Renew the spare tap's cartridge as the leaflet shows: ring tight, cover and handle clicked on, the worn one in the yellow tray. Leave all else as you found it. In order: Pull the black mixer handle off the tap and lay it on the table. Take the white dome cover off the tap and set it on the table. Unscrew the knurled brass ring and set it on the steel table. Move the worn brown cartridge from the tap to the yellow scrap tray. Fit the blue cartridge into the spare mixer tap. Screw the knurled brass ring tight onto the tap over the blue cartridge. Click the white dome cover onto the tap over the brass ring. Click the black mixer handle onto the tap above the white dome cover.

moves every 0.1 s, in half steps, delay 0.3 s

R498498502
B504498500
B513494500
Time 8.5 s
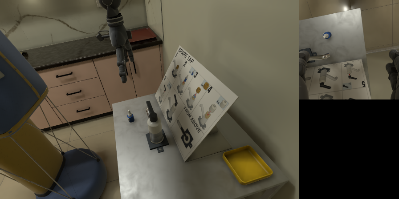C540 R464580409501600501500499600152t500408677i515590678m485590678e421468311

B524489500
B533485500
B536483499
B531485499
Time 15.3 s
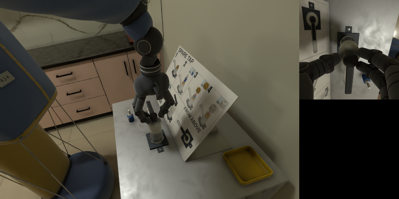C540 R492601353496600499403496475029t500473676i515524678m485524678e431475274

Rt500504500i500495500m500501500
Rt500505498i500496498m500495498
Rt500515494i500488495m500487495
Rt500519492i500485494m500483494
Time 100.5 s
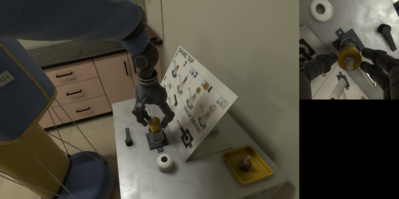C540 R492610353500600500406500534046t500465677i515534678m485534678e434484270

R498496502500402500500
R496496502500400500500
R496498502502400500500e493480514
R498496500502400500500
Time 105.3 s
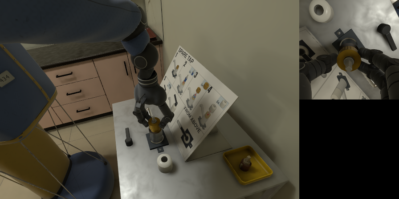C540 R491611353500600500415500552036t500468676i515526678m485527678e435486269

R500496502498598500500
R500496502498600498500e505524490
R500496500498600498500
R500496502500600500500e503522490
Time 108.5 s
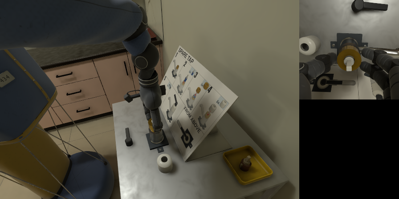C540 R492611353500600500469500595046t500465677i515534678m485533678e435488268

R498496502500402500500
R498496502500402500500e497478516
R498498502500400500500
R498496502502400500500e495480512
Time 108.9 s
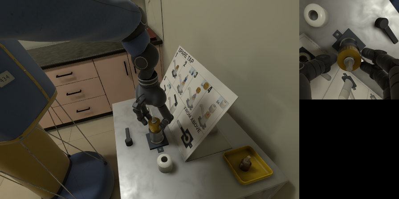C540 R492611353500600500413500550046t500465677i515534678m485533678e434484270

R498498500502402500500
R498496500500400500500e495478514
R498496502500402500500
R498496504502402500500e495476518
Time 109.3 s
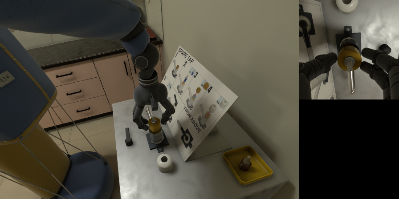C540 R492611353500600500402500479046t500465677i515534678m485533678e433478273

R498498502502400500500
R498496502502400500500
R498498502500400500500e495478520
R498496500500402500500
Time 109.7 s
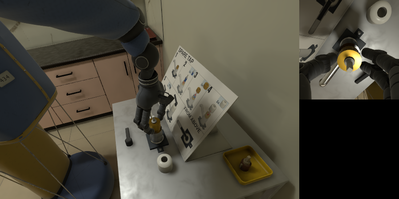C540 R492611353500600500441500419046t500465677i515534678m485533678e432473277

R498496502502400500500
R498498502502402500500e495478522
R498498500500402500500
R496496502500402500500
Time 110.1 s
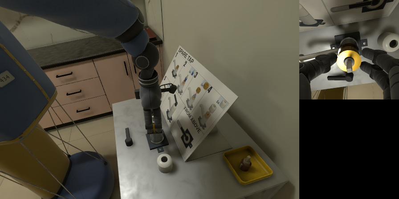C540 R492611353500600500511500401046t500465677i515534678m485533678e430467282

R496496502502408500500e494480524
R498496502502442500500
R498496502500478500500
hold
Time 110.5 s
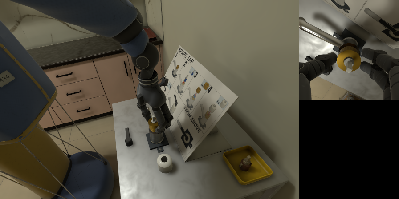C540 R492611353500600500574500433046t500465677i515534678m485533678e429462287

hold
Rt500504500i500495500m500496500
Rt500505500i500494500m500495500
Rt500499500m500495500
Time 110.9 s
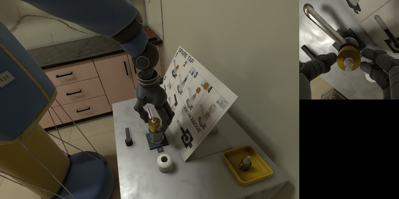C540 R492611353500600500585500447046t500465677i515534678m485533678e428459290

Rt500499500i500494500m500495500
Ri500498500m500495500
Ri500499500m500495500
Rt500511497i500492497m500493498
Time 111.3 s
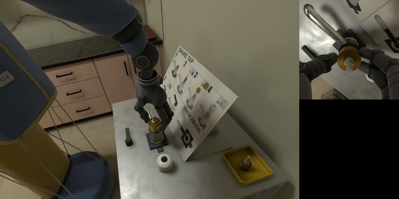C540 R492611353500600500585500447041t500466677i515529678m485529678e428459290

Rt500521494i500484495m500486495
R498498502500506500500t500521494i500484495m500486495e507516488
R498498504500542500500t500520494i500484495m500485495e520560443
R498498504500580498500t500521493i500483495m500484495e534612402
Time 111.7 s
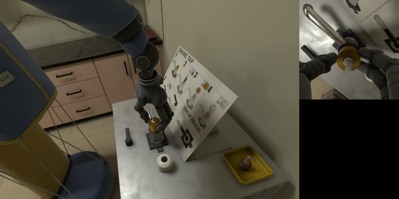C540 R492611353500600500585500447038t500467676i515527678m485527678e428459290

R498496502500596498500t500523492i500481494m500481494e536628403
R498496502498600500500t500526490i500478492m500478492
R498496504498600500500t500528490i500478492m500478492
R498496504498600500500
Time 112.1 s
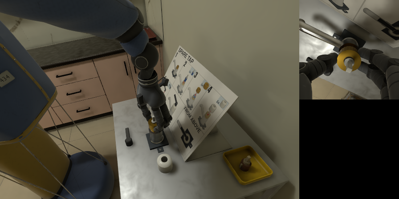C540 R492611353500600500559500419036t500468676i515527678m485527678e431470279

R498496502500600500500t500527490
R498496502500598500500
R498496502498596500500e507522491
R498496504498594500500
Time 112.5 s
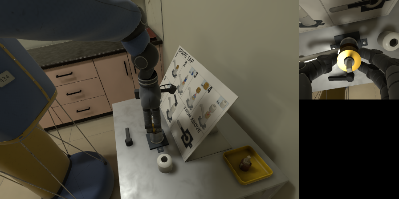C540 R492611353500600500490500401035t500469676i515526678m485526678e434483270

R498496504498592500500e504510498
R498496502498594500500e502506500
R498496502498596498500
R500496502498598498500e505522492
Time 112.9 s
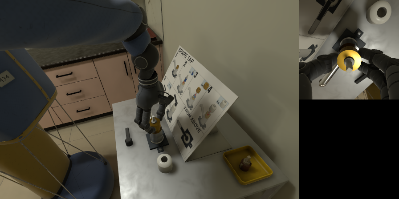C540 R492611353500600500428500430035t500469676i515526678m485526678e435488267

R500496502500598500500
R500496504500598500500e508524493
R500496502498598500500
R500496504498598500500e508522495
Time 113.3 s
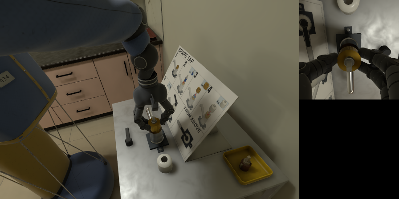C540 R492611353500600500400500494035t500469676i515526678m485527678e436490266

R500496504500598500500
R500496502500598500500e503522492
R500496502498600500500
R500496502498598500500
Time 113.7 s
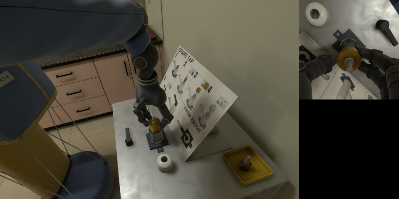C540 R492611353500600500421500561035t500469676i515526678m485526678e437495265

R500496502498598500500e503520492
R500496502500598498500
R500496502498594498500e498486504
R500496502498586500500e491450519
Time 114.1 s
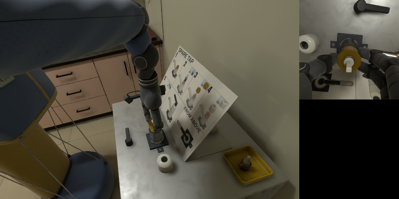C540 R492611353500600500481500598035t500469676i515526678m485526678e438499263

R500496502500570500500e491458515
R500496502500554500500
R500496500500534500500
hold
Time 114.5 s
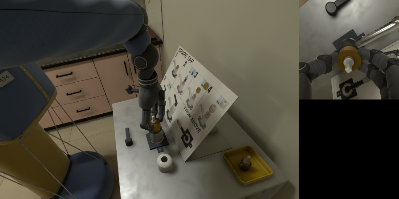C540 R492611353500600500545500589035t500468676i515526678m485526678e437496265

hold
Rt500525491i500480493m500480493
R500494502t500511497i500491498m500491498
Rt500499500i500501500m500501500
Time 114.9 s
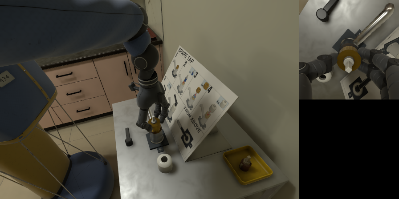C540 R492611353500600500561500579035t500468676i515526678m485526678e437494265

R500490502t500498500i500502500m500502500
R498472502t500498500i500503500m500503500e490472507
R498450502t500497500i500503500m500504500e481444513
R496428502500488500500t500491500i500512500m500511500e477440512
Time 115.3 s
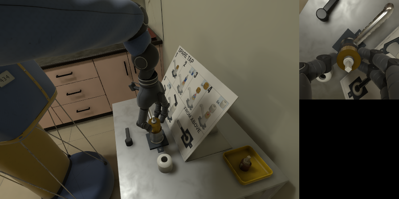C540 R492611353500600500561500579039t500466677i515527678m485527678e437494265

R498424498500474500500t500490500i500514500m500513500e476452504
R504440476500466500500t500493500i500511500e473468490
R509466451500464500500
R512492435500462500500
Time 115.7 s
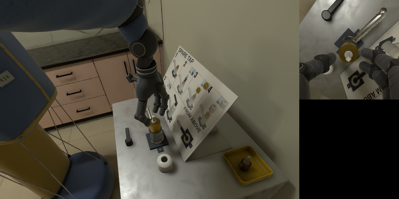C540 R492600353500600500556500583052t500460677i515535678m485534678e433485267

R513512429500462500500
R515522429498462500500e484512469
R514526433498462500500e484510473
R512534439500460500500e490526469
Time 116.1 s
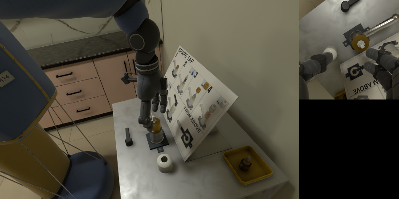C540 R494595342500600501532499595064t500456677i515542678m485542678e427480262

R508544445500462500500e498542466
R505560460498462500500e507542478
R503566480498464498500e513536491
R500560496500468498500e514530497
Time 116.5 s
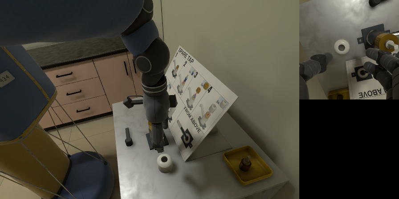C540 R497602328499600501504499600064t500456677i515542678m485542678e423483255

R496544500500476498500
R496522502500488498500
hold
R498496502500500500500
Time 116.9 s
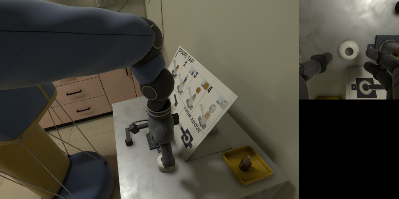C540 R498615323499600500479500598064t500456677i515542678m485542678e425490252

hold
R498502502
R498526502
R498548502e517560485
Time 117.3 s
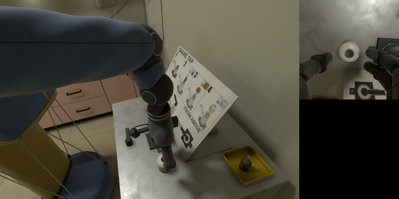C540 R498617323500600500476500597064t500456677i515542678m485542678e426492252

R498554500e519568485
R498548498e513546491
R498534502
R498522504
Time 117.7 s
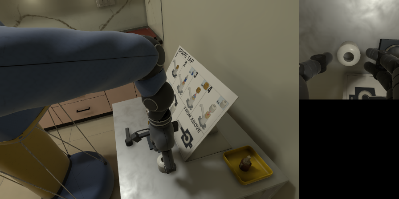C540 R498624323499600500476500597064t500456677i515542678m485542678e428497251

R498512502
hold
hold
hold
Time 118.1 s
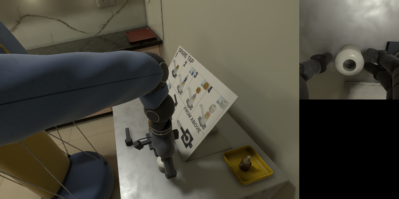C540 R498632323500600500476500597064t500456677i515542678m485542678e430503250

Rt500504500i500495500m500496500
Rt500505500m500495500
Rt500505500i500495500m500495500
Rt500505500i500494500m500495500
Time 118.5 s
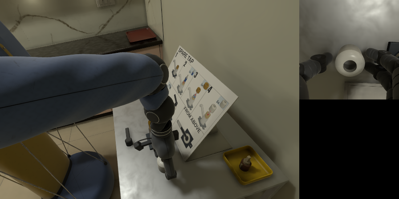C540 R499632323500600500476500597064t500456677i515542678m485542678e430504250

Rt500505500i500494500m500495500
Rt500505500i500494500m500495500
Rt500505500i500494500m500495500
Rt500501500i500499500m500495500
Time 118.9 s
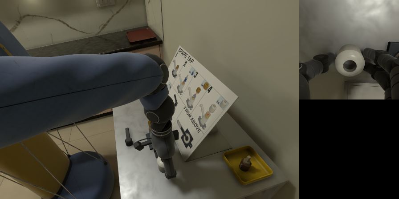C540 R499632323500600500476500597052t500462677i515536678m485536678e430504250

Rt500505499i500496499m500496499
Rt500515496i500488497m500489497
Rt500526491i500480494m500482494
Rt500528490i500478493m500480494
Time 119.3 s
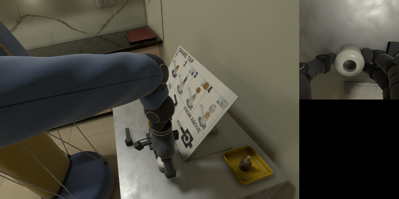C540 R499632323500600500476500597046t500464677i515533679m485532679e430504250

R496494502t500528490i500477493m500479494
R498478502
R498456502500498500500
R498434502500490500500
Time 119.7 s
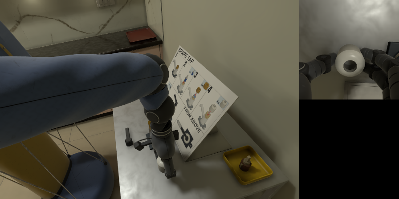C540 R499632323500600500476500597042t500467676i515531678m485531678e430504250

R498422504500478500500e484458503
R498416504500470500500e482452507
R496416506500466500500e485454511
R493424522500464500500
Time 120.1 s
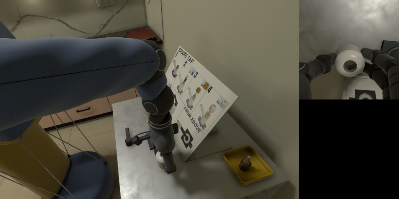C540 R499622323500600501471500596042t500467676i515531678m485531678e428500249

R491434541500464500500
R488446557498464502500
R486452567498464502500
R485456571500464500500e515468543
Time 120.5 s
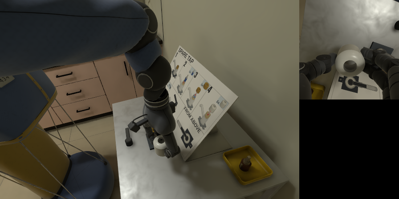C540 R498606326501600501448500585042t500467676i515531678m485531678e424490251

R483458571500464500500e511466541
R481462571500464500500e513472541
R483472571500466500500e517480541
R487506551500468500500e520498529
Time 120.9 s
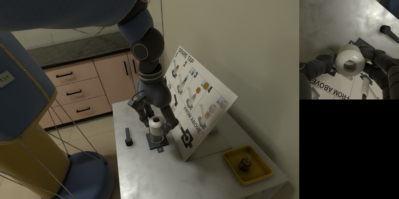C540 R495597339500600500427500568042t500467676i515531678m485531678e426482259

R492536533502472502500e523516517
R495548514502484502500
R498538504
R496520500
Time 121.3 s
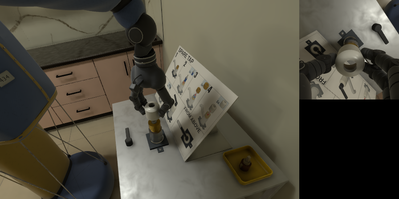C540 R492595352500600499412501548042t500467676i515531678m485531678e429477268

R496504502
hold
hold
hold
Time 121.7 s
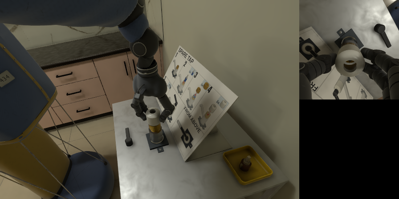C540 R492602353500600500410500544042t500467676i515531678m485531678e432481269

R498500502
R498502504
R498504504
R498506502
